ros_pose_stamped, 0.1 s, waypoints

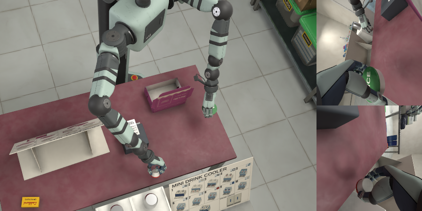R 524 -431 56, 33 -42 -85, 57 80 -17, 32, tips 13 17 104, 20 61 105, 5 62 105, -8 35 49. L 535 -34 142, 28 12 -95, -39 92 0, 72, tips 12 7 104, 17 -79 106, 3 -75 106, -11 -75 102. Base. Camera 710 -961 1876, -19 40 -90, 78 62 11
right_pose: {position: {x: 0.5243, y: -0.4306, z: 0.0561}, orientation: {x: 0.272, y: 0.921, z: -0.160, w: 0.227}}
right_gripper: {position: 0.0324}
right_thumb: {thumb_x: 0.0129, thumb_y: 0.0168, thumb_z: 0.1042}
right_index: {index_x: 0.0200, index_y: 0.0614, index_z: 0.1048}
right_middle: {middle_x: 0.0048, middle_y: 0.0623, middle_z: 0.1049}
right_ring: {ring_x: -0.0084, ring_y: 0.0349, ring_z: 0.0490}
left_pose: {position: {x: 0.5351, y: -0.0344, z: 0.1420}, orientation: {x: -0.195, y: 0.968, z: 0.033, w: 0.152}}
left_gripper: {position: 0.0719}
left_thumb: {thumb_x: 0.0123, thumb_y: 0.0073, thumb_z: 0.1042}
left_index: {index_x: 0.0173, index_y: -0.0790, index_z: 0.1062}
left_middle: {middle_x: 0.0033, middle_y: -0.0754, middle_z: 0.1057}
left_ring: {ring_x: -0.0108, ring_y: -0.0745, ring_z: 0.1020}
base: {forward: 0.0000, left: 0.0000, turn_left: 0.000}

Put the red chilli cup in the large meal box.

right_pose: {position: {x: 0.5180, y: -0.4030, z: 0.0577}, orientation: {x: 0.273, y: 0.921, z: -0.160, w: 0.226}}
right_gripper: {position: 0.0184}
right_thumb: {thumb_x: 0.0130, thumb_y: 0.0226, thumb_z: 0.1034}
right_index: {index_x: 0.0197, index_y: 0.0591, index_z: 0.1043}
right_middle: {middle_x: 0.0048, middle_y: 0.0584, middle_z: 0.1039}
left_pose: {position: {x: 0.5352, y: -0.0345, z: 0.1420}, orientation: {x: -0.198, y: 0.968, z: 0.032, w: 0.153}}
left_gripper: {position: 0.0580}
left_thumb: {thumb_x: 0.0112, thumb_y: -0.0006, thumb_z: 0.1052}
left_index: {index_x: 0.0171, index_y: -0.0784, index_z: 0.1063}
left_middle: {middle_x: 0.0041, middle_y: -0.0692, middle_z: 0.1045}
left_ring: {ring_x: -0.0106, ring_y: -0.0716, ring_z: 0.1020}
base: {forward: 0.0000, left: 0.0004, turn_left: 0.000}
